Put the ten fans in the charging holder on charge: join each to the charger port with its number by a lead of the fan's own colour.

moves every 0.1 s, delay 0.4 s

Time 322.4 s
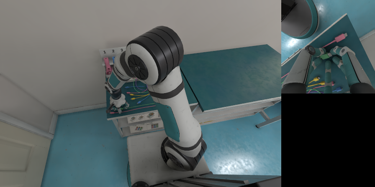C556 R466687347500600500483500599028t500475647i522493647m512517647r488517647l471494646e510543303 E490556

Ri501500500m497496500r503496500l499497501
Rm497496500r503496500l499497501
Rm496496500r504495501
Rm495495502r505495502
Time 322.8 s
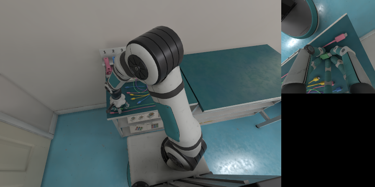C556 R466687347500600500483500599020t500474646i522493647m509511646r492511647l471493646e510543303 E490556

R502502497m495494501r505494501l499498501
R502501497m494494499r506495499
R502497497i499500499m494495497
R502493498t500505498i492502497m492491494r509492494l507502498
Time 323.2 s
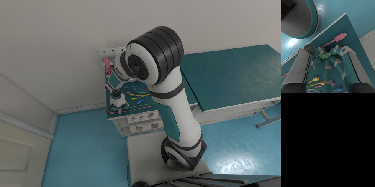C556 R466687347500600500483500599014t500474646i523493647m507508647r494507648l471492646e510543303 E490556

R502493499t500511495i485505492m486486488r514486488l515505494
Rt500513494i483505491m485485486r516485486l516505492
Rr516485487
Rm485485487l516505492
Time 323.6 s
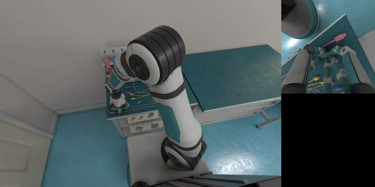C556 R466686346500600500483500599011t500473647i523493647m506504650r494503650l470490647e511542302 E490556

Rt500513494
Rr516486487
Rt500511495i492500496m487490490r513490490l511501495
R497496501500501500500
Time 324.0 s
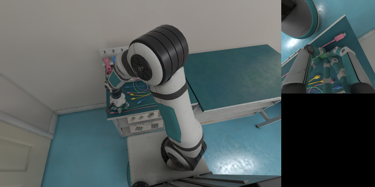C556 R467684346500600500483500599008t500474646i520495645m505501648r494501649l472491646e512542301 E490556

R490491506500504500500t500512495m487490491r513490491
R481488516500510500500i491500496
R474486533500519500500
R476486545501528501500l511500496
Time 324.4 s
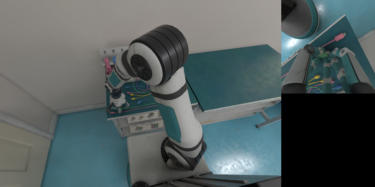C556 R467684346500600500483500599009t500473647i517497644m505500648r495500648l472492646e512542301 E490556

R489488549504535502500t500513494i490501495m487489489r513489489l512500495
R504489546506539504500t500514493i488501494m485487488r515487488l514501494
R517490540507540506500t500516493i487502493m484486487r516485487l516501493
R524492537507540508500t500517492i486502492m484485486r517485486l517502492
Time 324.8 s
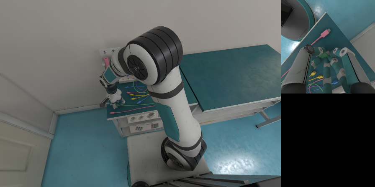C556 R458680355500600500500500600009t500473647i517497644m505500648r495500649l472492646e509544304 E490556

R526493537507540509500t500516493
R523496541507537508500l517501492
R514501547506530507500
R505506545504520505500
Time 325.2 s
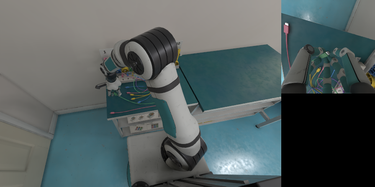C556 R459675375497600508554495584009t500473647i517497644m505500648r495500648l472492646e511547310 E490556

R498507533502509502500
R496505519
R497501507t500514493i489501494m486488488r515487488l514500494
Rt500512495i492500496m488490491r513490491l511498496
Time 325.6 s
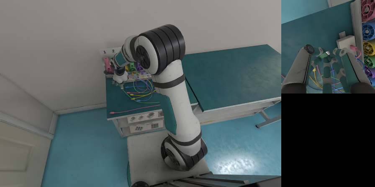C556 R467674394492598520590499543009t500473647i517497644m505500648r495499648l473491646e514548315 E490556

hold
hold
Rt500513494
hold
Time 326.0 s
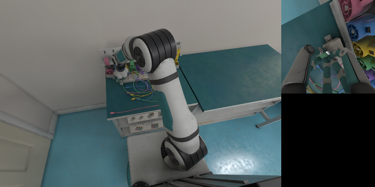C556 R466677404492597522594500535009t500473647i517497644m505500648r495499648l473491646e513553321 E490556

hold
R500503502
R499506504500501501500
R500505503
R501502501t500510495i494500497m491492493r510492493l508499497
R501501499t500504499i498500499m497497498r504498498l503500499
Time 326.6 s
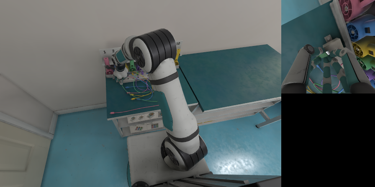C556 R466677404492597522593500536009t500472647i517497644m505500648r495499649l472491646e513553321 E490556

Rt500499500i501500500m500501500r500501500l499500500
Rm501502498r499502499
Rm501503499r498503498l499500500
Rt500500499i500500499m501502498l499500500
